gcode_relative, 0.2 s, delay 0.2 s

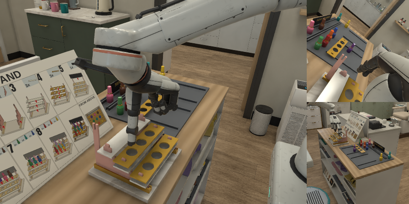R 543 173 134, -2 -6 -100, -4 -100 7, 136, tips 22 -15 176, 34 147 178, 9 148 178, -14 57 94, -30 55 84. Base. Camera 299 673 509, 36 -79 -49, -90 -44 4

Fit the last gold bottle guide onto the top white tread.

G91 G1 X4.5 Y-20.6 Z16.1 A0.2 B-0.3 C0.0 S117.1
M100 (thumb) -0.2 11.2 0.0
M100 (index) 0.0 -9.2 0.4
M100 (middle) 0.1 -8.5 -0.2
